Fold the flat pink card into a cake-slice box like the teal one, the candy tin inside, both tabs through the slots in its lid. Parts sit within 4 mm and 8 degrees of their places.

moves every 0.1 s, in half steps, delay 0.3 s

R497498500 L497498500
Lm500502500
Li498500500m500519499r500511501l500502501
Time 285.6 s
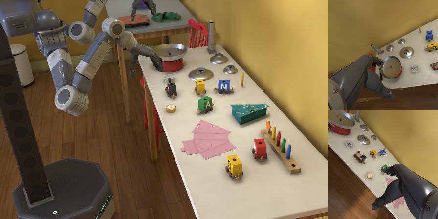C529 R468657610500600500589500546096t515488623i521606624m504606625r487607622l472604602e405657557 L463633717500600500411500454096t515512623i521394624m504394625r487393622l472396602e394636676

Li496500500m500544485r500542494l502524507
Li495500500m501556462r502564467l506554496
Lm502543456r503553447l507562468
Li498500500m502519467r502525453l504540454
Lr501504475l502513464
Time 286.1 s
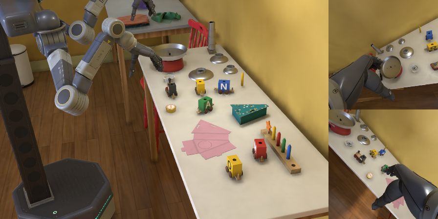C529 R468657610500600500589500546096t515488623i521606624m504606625r487607622l472604602e405657557 L463633717500600500411500454087t515512623i518395624m504426618r487420621l473409608e395636676

Lm501501493
Lm500500496r500500498
Rm500498500 Lr500500498l501500498
Ri498500500m500481499r500489501l500498501
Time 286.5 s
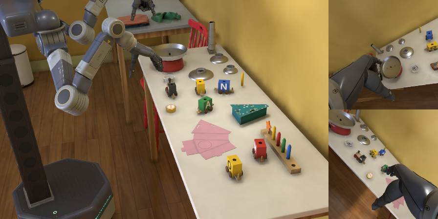C529 R468657610500600500589500546096t515488623i521606624m504606625r487607622l472604602e405657557 L463633717500600500411500454072t515512623i516395624m506456578r490460568l478461564e395636676

Ri496500500m500456485r500458494l502476507 Ll500500498
Ri495500500m502444462r502436467l506446496 Ll500500498
Rm502457456r503447447l507438468
Ri498500500m502481467r502475452l504460454
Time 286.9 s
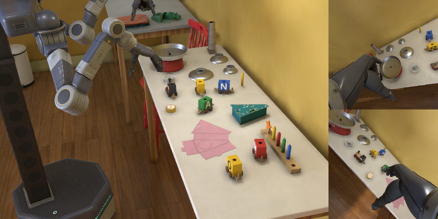C529 R468657610500600500589500546093t515488623i519606624m504586623r487592623l472599605e405657557 L463633717500600500411500454072t515512623i516395624m506456575r490460566l479461562e395636676

Rm501495486 Ll500500499
Rm500498493l501500485
Rm500500495r500500498l501500497
Rl501500498 B500498499
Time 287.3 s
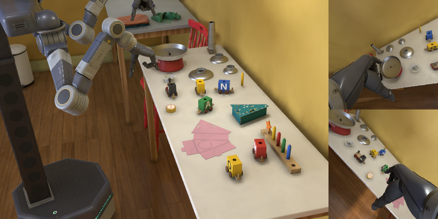C529 R468657610500600500589500546071t515488623i516604624m506544580r490540570l478538570e405657557 L463633717500600500411500454072t515512623i516395624m506456575r490460566l479461560e395636676

B502493496
Rl501500498 B504486493
Rl500500498 L500500497 B505479490
B507472486
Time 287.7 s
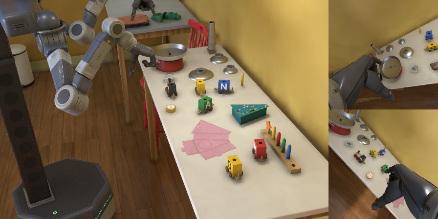C529 R468657610500600500589500546072t515488623i516605624m506544574r490540567l479539562e405657557 L463633716500600500411500454072t515512623i516395624m506456575r490460566l478461560e395636676

B508466483
B509461480
B510456477
B512451475
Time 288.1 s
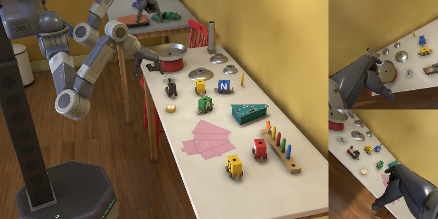C529 R474657594500600500591500542072t515488623i516605624m506544574r490540567l478539560e409657544 L474633701500600500409500458072t515512623i516395624m506456575r490460566l478461560e404636664

B513446473
B513443471
B513441470
B513439469
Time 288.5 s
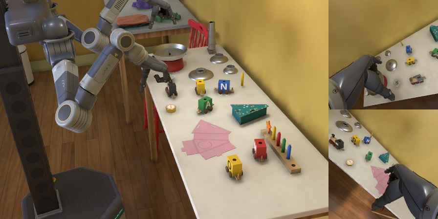C529 R482657571500600500593500536072t515488623i516605624m506544574r490540567l478539560e413657528 L489633677500600500407500464072t515512623i516395624m506456575r490460566l478461560e415636648

B514438469
B514438469
B514438469
B514439469
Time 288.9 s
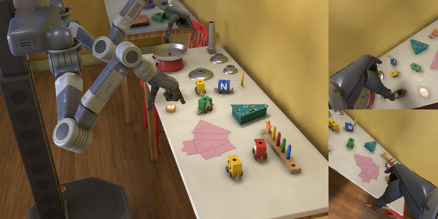C529 R491657536500600500596500527072t515488623i516605624m506544574r490540567l478539560e418657501 L508633641500600500404500473072t515512623i516395624m506456575r490460566l478461560e431636620

B514441470
B513445472
B512448474
B511452475
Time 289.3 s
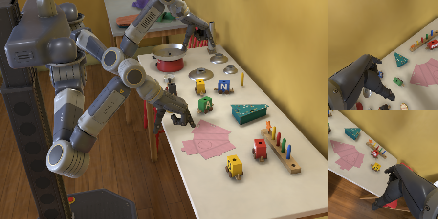C529 R497657500500600500598500518072t515488623i516605624m506544574r490540567l478539560e420657472 L524633603500600500402500482072t515512623i516395624m506456575r490460566l478461560e445636589

B510457478
R497498503 B509462481
B507468484
B506475487
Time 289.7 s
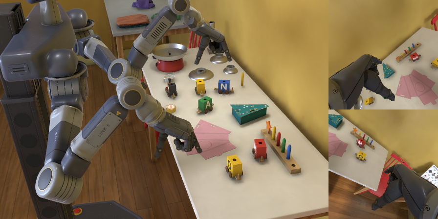C529 R498657470500600500600500510072t515488623i516605624m506544574r490540567l478539560e420657447 L534633570500600500401500490072t515512623i516395624m506456575r490460566l478461560e454636561

B505481490
B503487493
hold
hold
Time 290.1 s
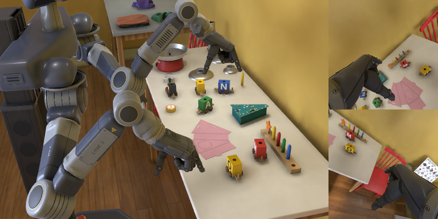C529 R498657452500600500600500505072t515488623i516605624m506544574r490540567l478539560e419657431 L538633551500600500400500495072t515512623i516395624m506456575r490460566l478461560e459636544

hold
hold
hold
hold
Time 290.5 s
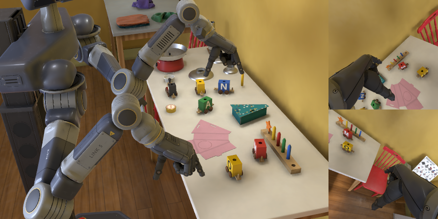C529 R498657450500600500600500504072t515488623i516605624m506544574r490540567l478539560e418657428 L539633548500600500400500495072t515512623i516395624m506456575r490460566l478461560e460636540

hold
hold
hold
hold
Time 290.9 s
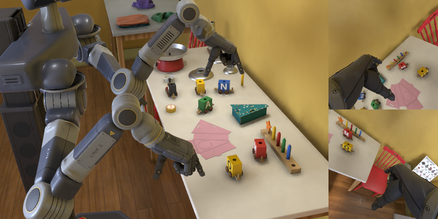C529 R498657449500600500600500504072t515488623i516605624m506544574r490540567l478539560e418657428 L539633547500600500400500495072t515512623i516395624m506456575r490460566l478461560e459636540

L502496501500502497500
L506488502500504494500e508502507
L510480504499504492500e514504512
L516474503499508489500e523506520
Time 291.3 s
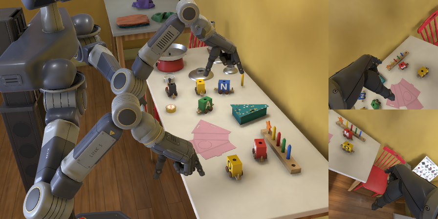C529 R498657449500600500600500504072t515488623i516605624m506544574r490540567l478539560e418657428 L539633548500600500400500496072t515512623i516395624m506456575r490460566l478461560e460636540

L521466503499512486500e527504524
L527460502500514482500e530506529
L528454501500516479500e534506534
L527454499501520477500e538506541
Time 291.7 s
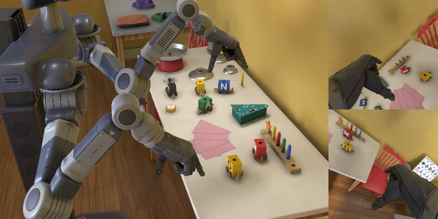C529 R498657449500600500600500504072t515488623i516605624m506544574r490540567l478539560e418657428 L542628548507600500400507501072t515512623i516395624m506456575r490460566l478461560e462637543

L525454498505522476500e540510548
L522456496508526475500e541514557
L521462491510528477500e541510562
L516472490511530481500e540508567
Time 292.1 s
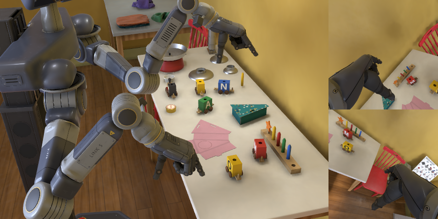C529 R498657449500600500600500504072t515488623i516605624m506544574r490540567l478539560e418657428 L550618547523597499404523515072t515512623i516395624m506456575r490460566l478461560e470638550

L513484488514532483500e536510571
L510498488516534487500e534508577
L508514488516534490500e530508581
L504530490517534496500e525510585
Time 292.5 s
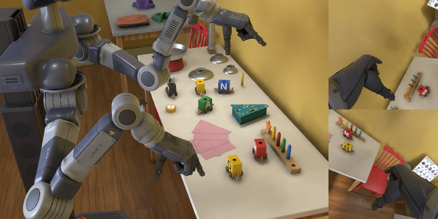C529 R498657449500600500600500504072t515488623i516605624m506544574r490540567l478539560e418657428 L555611545539592502414535537072t515512623i516395624m506456575r490460566l478461560e479640564

L500546494517534502500e521506586
L494560500515532507500e513508586
L492572506514530512500e508508583
L488580514513530516500e503504582
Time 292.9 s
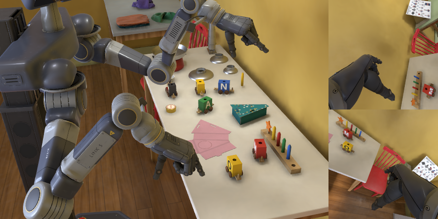C529 R498657449500600500600500504072t515488623i516605624m506544574r490540567l478539560e418657428 L557615542544590504429532563072t515512623i516395624m506456575r490460566l478461560e486642581

L483584520509526521500e497504580
L479584524504522522500e494504574
L477582530503520524500e491504569
L474578533502516525500e488502563
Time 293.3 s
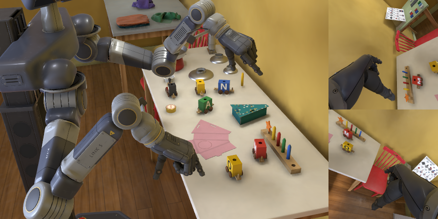C529 R498657449500600500600500504072t515488623i516605624m506544574r490540567l478539560e418657428 L555634544534594505444516581072t515512623i516395624m506456575r490460566l478461560e487643604

L473570532500514524500e486502556
L474562530497510521500e485504548
L475554529496508520500e486502541
L476544524497506519500e488500532
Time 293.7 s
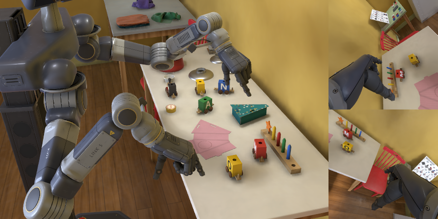C529 R498657449500600500600500504072t515488623i516605624m506544574r490540567l478539560e418657428 L550650550519598504452506588072t515512623i516395624m506456575r490460566l478461560e486644616

L480536523497504516500e491500526
L484526518498502511500e493498520
L490514512499500507500e494498513
L493506505e498498506
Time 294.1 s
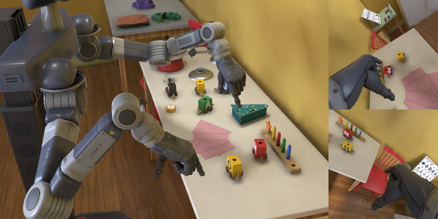C529 R498657449500600500600500504072t515488623i516605624m506544574r490540567l478539560e418657428 L544663556503600501457501590072t515512623i516395624m506456575r490460566l478461560e482645627

hold
hold
hold
hold
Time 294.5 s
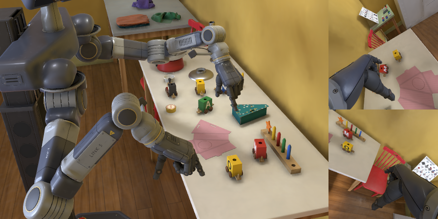C529 R498657449500600500600500504072t515488623i516605624m506544574r490540567l478539560e418657428 L542666557500600500457500590072t515512623i516395624m506456575r490460566l478461560e481645629

hold
L497498503
L496496505
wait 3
R500502516501498498500t500507501i499493501 L497506500t500493501i500507501
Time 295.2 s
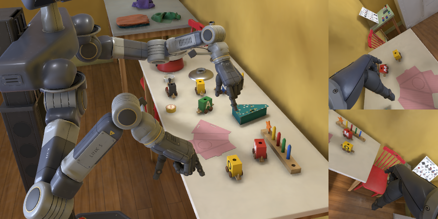C529 R498657449500600500600500504072t515488623i516605624m506544574r490540567l478539560e418657428 L542665557500600501457500590072t515512623i516395624m506456575r490460566l478461560e481644629

R501504535500494497500t500512501i499489501 L497514500t500488501i500511501
R505508562500490497500t500512501i500488501 L497524503t500488501i500512501
R508512583501488496500t500511498i500487493 L497532503t500489498i499513493
R508514594502486494500t500511492i500487487e532514509 L497540503t500489492i500514486
R509516600504486493500t500513484i501487483e535512509 L497542503t500487484i500513483
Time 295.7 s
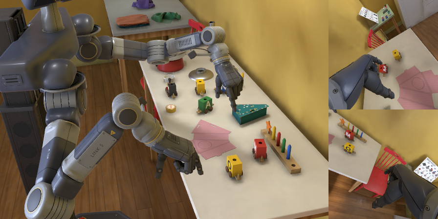C529 R498657453501600500600499507062t515494624i515599625m506544574r490540567l478539560e419658428 L542667557500600501457499590062t515506624i516401625m506456575r490460566l478461560e481645629

R509516600502486491500t500511484i501490488e542512513 L499540502498500499500t500489485i501510489
R507516602501484493500t501511489i502490495e549510513 L499540502t501491489i501503495
R507516602502484494500t501507497i500501500 L499542502i500503499
R509516600502484494500t501506498i501496498m500500499r500501498l501500498 L497542503
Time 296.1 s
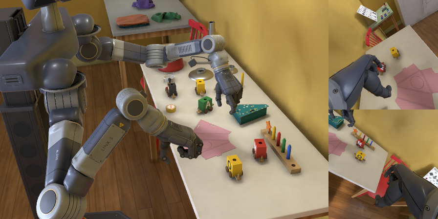C529 R501661473505600502599495516037t516510617i515581613m506544574r490540567l478539560e426661430 L542675557500600501457499590037t516490617i516420612m506456575r490460566l478461560e479650629

R509516600501484493500t500502500i500496500m500499500r500500499l501500499 L497540503t500497499i500502499m500500499
R509514600502486491500t500502499e563504525 L497540500t500495499i501504499m500501497r500499498l501499498
R507514599504486493500t500502500i500497501m500500501r500500501e563502531 L499540502t500499500i500501500m500501500r500499500l501500500
R507516599502484494500e565504538 L499542502t500501500i500499500
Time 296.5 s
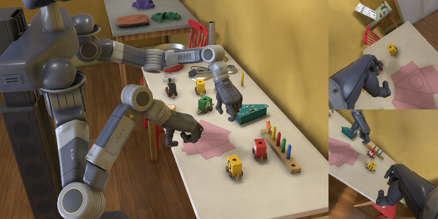C529 R504665495509600504595490528024t517520607i516575608m506544574r490540566l478539560e438663434 L542684557500600500457500590026t517482606i516425608m506456575r490460566l478461560e476655629

R509518600502484494500t500501500i500498499e566504543 L497538500m500500501r500500501l500500501
R510518599502486491500t501507498i502492497m500500498r500500498l500500499e560504547 L497534500i500499500
R507522590502490494500t500501500i500501500m501500500r500501500l500500501 L499528502
R505532580i499502500m500500501r500500501 L499520502
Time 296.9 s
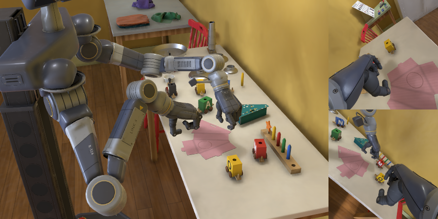C529 R506668517513599507591485539018t517523606i517570608m506543574r490540566l479539559e453664441 L542694558500600500457500590022t517479606i517427607m506457574r490460566l479461559e474660628

R502552562500510500500i499504501m500500501r500500501l500500501 L497516500
R498568546497522503500 L497516500
R495578533498528506500e506532548 L497514500
R496582526498530509500e500530543 L497514500
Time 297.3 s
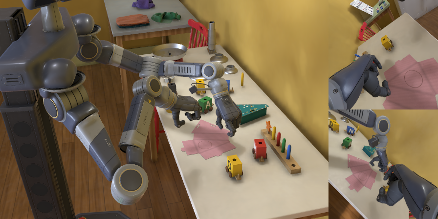C529 R509676539516598509588482545016t517525606i517569607m506544574r490540566l479539560e466667455 L542701558500600500457500590024t516480606i517426607m506457574r490460566l479461560e472663628

R496576520496526507500e494530537 L497514500
R495566515496520505500e489526531 L497514500
R496554507499512502500e485520514 L498514499499500502500
R497544503e483514501 L498514499
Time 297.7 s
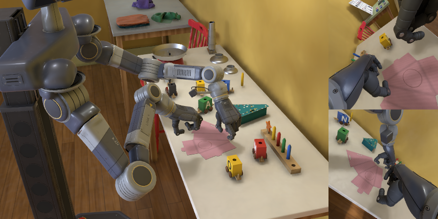C529 R508693546512599504596488526017t517525606i517569607m506544574r490540566l479539560e466674465 L542705558500600500457500590024t516480606i517426607m506457574r490460566l479461560e471665627

R500536500500502500500e484510497 L498514499
R500532500e487508497 L497512500
R497524500e491506495 L497508500
R497514500 L499506502
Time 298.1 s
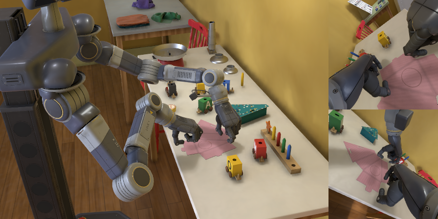C529 R508704547511599502598489518017t517525606i517569607m506544574r490540566l479539560e464677467 L542708558500600499457500590024t516480606i517426607m506457574r490460566l479461560e471665627

R498506499
hold
hold
hold
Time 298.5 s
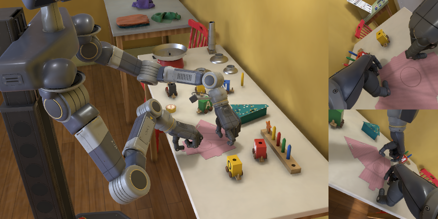C529 R508709548511599501598489518017t517525606i517569607m506544574r490540566l479539560e461679466 L542710558500600499457500590024t516480606i517426607m506457574r490460566l479461560e471666626

hold
hold
R497498500 L498498499
hold
R497498500
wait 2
R500506497 L498512499501500498500
R501514496502500501500 L498526499
R500514497 L497526497
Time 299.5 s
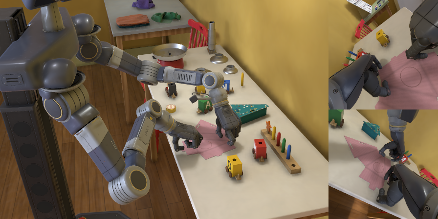C529 R507710547511599501598489518017t517525606i517569607m506544574r490540566l479539560e461679466 L542710557500600499457500590024t516480606i517426607m506457574r490460566l479461560e471666626

R498510499 L498518499
L497512500
R498502499 L497512500
Li499499502
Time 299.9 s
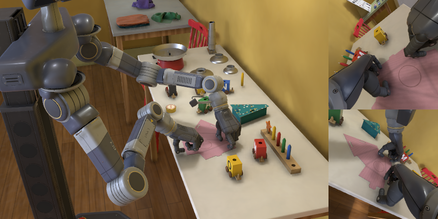C529 R508712547510599502598490518017t517525606i517569607m506544574r490540566l479539560e460679465 L542714557500600500457500590024t516480606i517426607m506457574r490460566l479461560e470668625

Lt500501501
R500500500
hold
Li499498502
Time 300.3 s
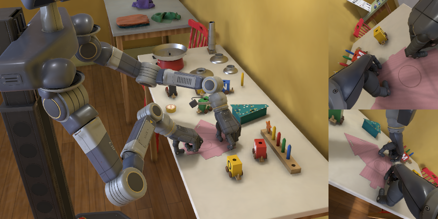C529 R507713547510599502598490518017t517525606i517569607m506544574r490540566l479539560e459679465 L542714557501600500457500590024t516481606i517426607m506457574r490460566l479461560e470668625

hold
R500502500 Li499497502
R500510500 L499514502
R503510503
R509504502 Lt500500501i499497503
R513502503 Li499496503
R514502502
R510500501t501500500
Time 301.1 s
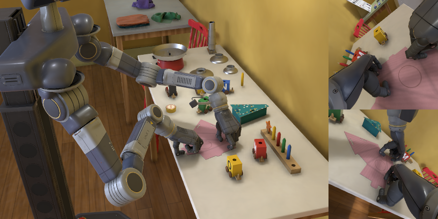C529 R508714547510599502598490518017t516525606i517569607m506544574r490540566l479539560e459680465 L542714557501600500457501590024t516481606i517427607m506457574r490460566l479461560e470668625

R508498499
R506496500 Li499496503
R504490501 L496516502502502501500i499495503
R504482501
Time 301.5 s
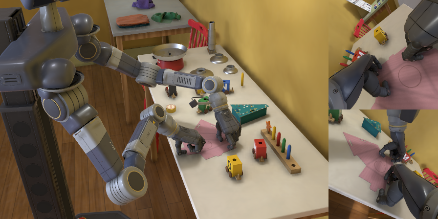C529 R510714548510600502598490518018t517523607i517569607m506544574r490540566l479539560e460679466 L543714557501600499457501590024t516481606i516426607m506457574r490460566l479461560e470668625

R506480500
R507482501t500502498
R509484502t500503498 Li499495503
R510484501e516488500
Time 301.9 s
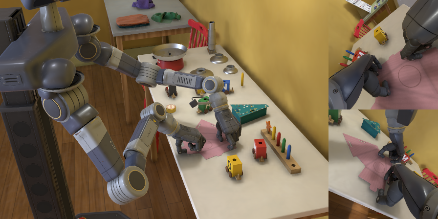C529 R510712548510600502598490518018t517523607i517569607m506544574r490540566l479539560e461679466 L543714557501600499458501591024t516480606i516426607m506457574r490460566l479461560e470668625

R511486502
R511488502t500503499
R513490500 Lt501501501
R507496501 Lt501502501
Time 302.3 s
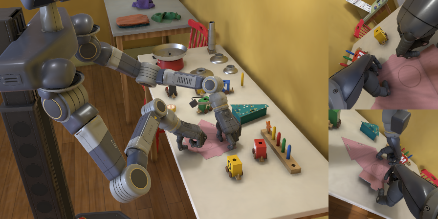C529 R511709548510600502598490518018t517523606i517569607m506544574r490540566l479539560e463677467 L543714557501600499458501591024t516480606i516426607m506457574r490460566l479461560e470668625

R498506499 Li499494503
R491514498
R490518496t500502501
R487516497 Lt502502501
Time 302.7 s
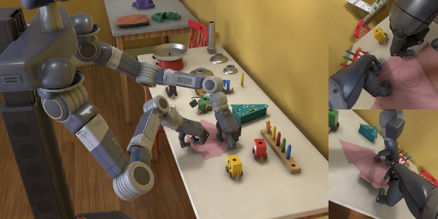C529 R513706548510599502598490518017t517525605i517569607m506544574r490540566l479539560e465676467 L543714557501600499458501591024t516480606i516426607m506457574r490460566l479461560e470668625

R483508496
R480510496501500493500t500501500
R483520496503500481500t500499500
R489520498503500481500t500498500 Lt502503502i498494504
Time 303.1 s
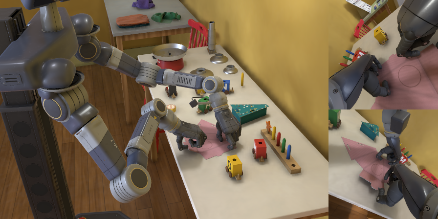C529 R510710547510599502598490518016t517526606i517569607m506544574r490540566l479539560e462678466 L543714557501600499458501591024t517480606i516426607m506457574r490460566l479461560e470668625

R494510500502500491500
hold
Lt503503501
Li499493503
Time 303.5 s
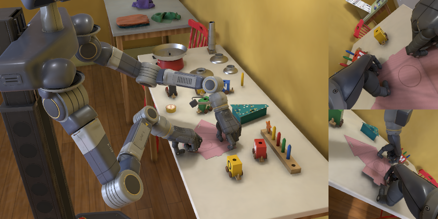C529 R508713547520598503596480517016t517525606i517569607m506544574r490540566l479539560e456681464 L543714557501600499458501591024t517480606i516426607m506457574r490460566l479461560e470668625

hold
hold
Lt502502501i498493503
R501500498
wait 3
R511500502 Lt502501501
R520500504 Li498493503
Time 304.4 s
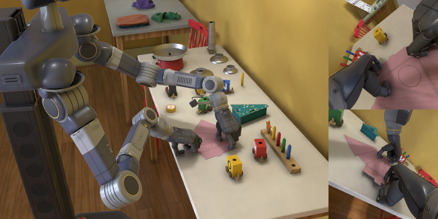C529 R508713547520598504596479517017t517525606i517569607m506544574r490540566l479539560e456681464 L543714557501600499458501591025t518481607i516426608m506457574r490460566l479461560e470668625

R519494503
R513486503
R511482502501500496500e513492500
R513484500502500491500e510492498
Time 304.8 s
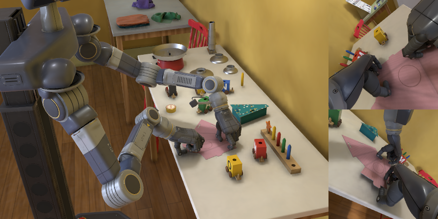C529 R510713547520598504596480517017t517525606i517569607m506544574r490540566l479539560e457681464 L543714557501600499458501591025t518481606i516426608m506457574r490460566l479461560e470668625

R517484502502500489500
R521484503503500487500 Lt502501501
R521484503503500484500
R521486503503502484500
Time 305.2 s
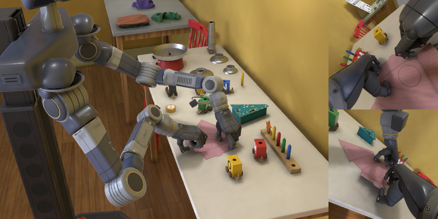C529 R514709548524597505595475517017t517524606i517569607m506544574r490540566l479539560e459679465 L543714557501600499458502591025t518481606i516425608m506457574r490460566l479461560e470668625

R520490504504500483500
R520492504503500481500 Lt502501500
R523494504
R524498505
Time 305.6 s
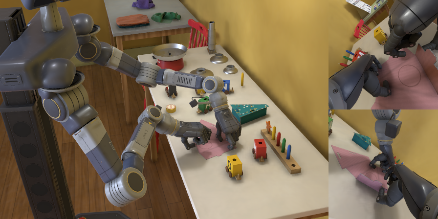C529 R519706549535593507592464516017t517524606i517569607m506544574r490540566l479539560e459679465 L543714557501600499458502591025t518481606i516425608m506457574r490460566l479461560e470668625

R523504504
R521508503e511492502
R520512501e511492502
R514512502
